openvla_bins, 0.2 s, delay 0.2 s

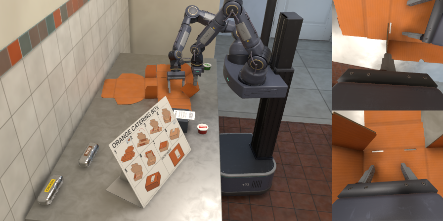R 64 -124 2055, 3 100 1, -100 3 -8, 76. L 174 -163 1961, -2 83 55, -5 -55 83, 0. Base. Camera 1046, 2 -83 -55

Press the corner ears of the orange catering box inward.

128 128 128 128 128 128 176 109 132 130 128 128 128 0 128 128 128
